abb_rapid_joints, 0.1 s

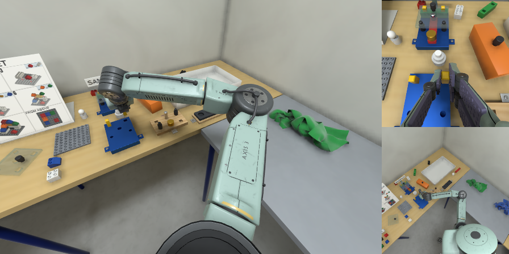R joints 11 101 -80 112 69 -73 -120, 651 437 97, 46 47 -76, 71 -70 0, 13. Torso joints 552. Base. Camera 235 22 485, 69 19 -70, 27 -96 0
MoveAbsJ [11.4,100.8,-80.4,111.6,68.9,-72.5,-119.8], vmax, fine, tool0;
g_MoveTo 12.9;
Set_torso [552.4];
Set_base [0.0,0.0,0.0];

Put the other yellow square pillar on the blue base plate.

MoveAbsJ [10.1,99.2,-83.2,111.9,65.5,-71.1,-117.8], vmax, fine, tool0;
g_MoveTo 7.0;
Set_base [0.0,0.1,0.0];
